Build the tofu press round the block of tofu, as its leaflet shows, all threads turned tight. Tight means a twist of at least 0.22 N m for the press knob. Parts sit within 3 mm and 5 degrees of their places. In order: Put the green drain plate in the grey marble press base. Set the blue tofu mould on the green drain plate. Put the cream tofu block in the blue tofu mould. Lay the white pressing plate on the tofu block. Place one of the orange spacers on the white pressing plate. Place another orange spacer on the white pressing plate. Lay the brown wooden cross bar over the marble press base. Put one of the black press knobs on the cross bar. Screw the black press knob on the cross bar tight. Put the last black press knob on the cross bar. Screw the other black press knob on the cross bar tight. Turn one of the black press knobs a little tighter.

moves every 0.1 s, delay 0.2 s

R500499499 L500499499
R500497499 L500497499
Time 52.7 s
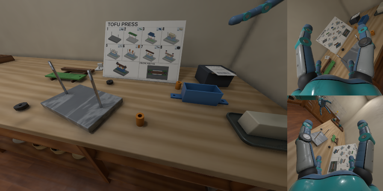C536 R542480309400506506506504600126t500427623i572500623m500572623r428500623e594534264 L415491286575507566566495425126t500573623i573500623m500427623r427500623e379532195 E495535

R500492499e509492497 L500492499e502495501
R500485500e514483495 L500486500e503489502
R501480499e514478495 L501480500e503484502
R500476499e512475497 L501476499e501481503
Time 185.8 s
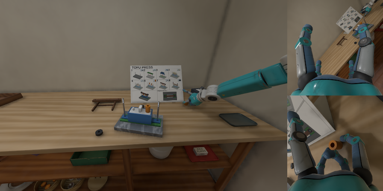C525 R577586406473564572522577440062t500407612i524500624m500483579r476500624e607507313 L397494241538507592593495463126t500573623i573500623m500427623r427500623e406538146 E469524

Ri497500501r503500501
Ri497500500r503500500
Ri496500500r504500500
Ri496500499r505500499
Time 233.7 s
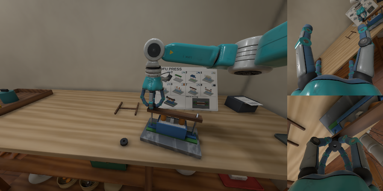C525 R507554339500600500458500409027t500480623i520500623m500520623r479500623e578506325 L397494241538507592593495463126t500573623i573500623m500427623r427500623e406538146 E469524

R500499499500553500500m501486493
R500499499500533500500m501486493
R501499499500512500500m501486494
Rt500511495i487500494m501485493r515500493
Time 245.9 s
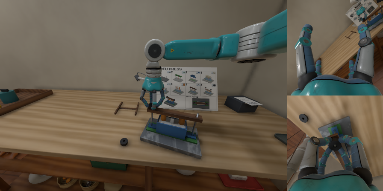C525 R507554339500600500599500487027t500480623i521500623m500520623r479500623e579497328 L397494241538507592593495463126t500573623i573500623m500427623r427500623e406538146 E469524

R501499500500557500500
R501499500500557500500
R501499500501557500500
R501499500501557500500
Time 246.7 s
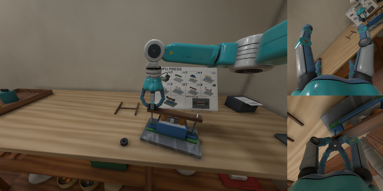C525 R507554339500600500471500404027t500480623i521500623m500520623r480500623e578505326 L397494241538507592593495463126t500573623i573500623m500427623r427500623e406538146 E469524

R502499499500553500500
R501499499500533500500
R501499499500512500500
hold
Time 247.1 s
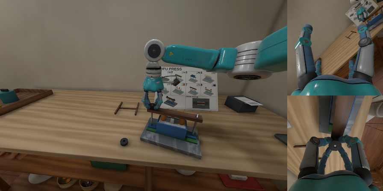C525 R507554339500600499410500456027t500480623i521500623m500520623r480500623e578509324 L397494241538507592593495463126t500573623i573500623m500427623r427500623e406538146 E469524

hold
R502499499500498500500t500510495i485500493m500485493r514500493
R501499499500497500500t500503498i495500498m500495498r505500498
R501499499500495500500t500499500i501500500m500501500r499500500
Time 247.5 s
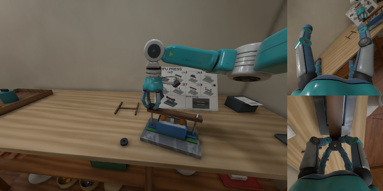C525 R507554339500600499409500458027t500480623i521500623m500520623r479500623e578509324 L397494241538507592593495463126t500573623i573500623m500427623r427500623e406538146 E469524

R501499499500489500500t500498500i502500500m500502500r498500500
R501499499500470499500t500497500i503500500m500503500r497500500
R501499499500451499500t500496500i504500500m500503500r497500500
R500498500500444500500t500496500i504500500m500505500r496500500
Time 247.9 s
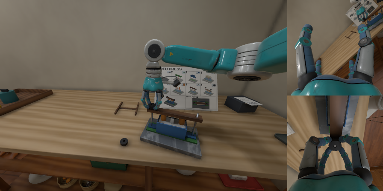C525 R507554339500600499417500445031t500478623i523500623m500523623r477500623e578507325 L397494241538507592593495463126t500573623i573500623m500427623r427500623e406538146 E469524

R500498500500443500500t500497500i503500500
R500498500500442500500i502500500r498500500
R500499499499442500500m500501500
R500498499500442500500t500499500
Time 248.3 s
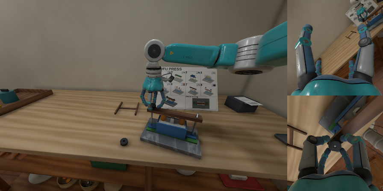C525 R507554339501600500486500401040t500473623i527500623m500527623r473500623e578502327 L397494241538507592593495463126t500573623i573500623m500427623r427500623e406538146 E469524

R500498499500442500500
R500498499500442500500
R500499500500442499500
R500499500500442500500
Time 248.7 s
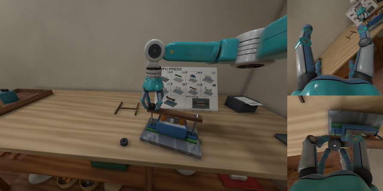C525 R507554339500600500567500426042t500472623i527500623m500528623r473500623e579498328 L397494241538507592593495463126t500573623i573500623m500427623r427500623e406538146 E469524

R500499500500442500500
R501499499500442500500
R500498500500442499500
R501498500500442499500
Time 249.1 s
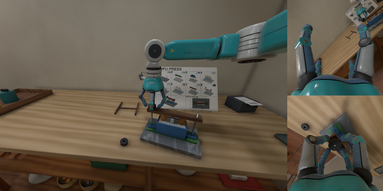C525 R507554339500600500600500504042t500472623i527500623m500528623r473500623e579495329 L397494241538507592593495463126t500573623i573500623m500427623r427500623e406538146 E469524

R500498500499442500500
R500499499499443500500
R500499499500442500500
R500499499500442500500
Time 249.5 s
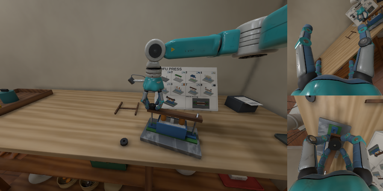C525 R507554339500600500561500579042t500472623i528500623m500528623r473500623e579492330 L397494241538507592593495463126t500573623i573500623m500427623r427500623e406538146 E469524

R501499500500442499500
R501499500500442499500
R500498500500442500500
R500498500500442500500
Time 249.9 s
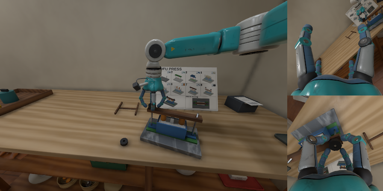C525 R507554339500600500478500598042t500472623i528500623m500528623r473500623e579489330 L397494241538507592593495463126t500573623i573500623m500427623r427500623e406538146 E469524

R500499499500446499500
R500499499500467499500
R500499499500489500500
hold
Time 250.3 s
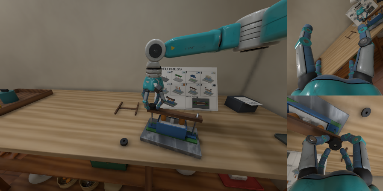C525 R507554339500600500414500552042t500472623i528500623m500528623r473500623e578487331 L397494241538507592593495463126t500573623i573500623m500427623r427500623e406538146 E469524

hold
R500498500t500503500i496500500m500495500r504500500
R500498500500502500500t500504500i495500500r505500500
R500498499500505500500i495500500m500494500r505500500
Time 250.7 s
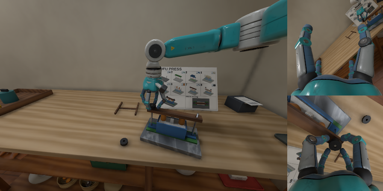C525 R507554339500600500413500548041t500473623i527500623m500527623r473500623e578487331 L397494241538507592593495463126t500573623i573500623m500427623r427500623e406538146 E469524

R500499499500512500500t500504501i495500500m500494500r505500500
R500499499500529501500t500504501i495500500m500494500r505500500
R500499500500547501500t500505500i499500500m500497500r501500500
R501499500500556500500t500503498i496500498m500495498r505500498
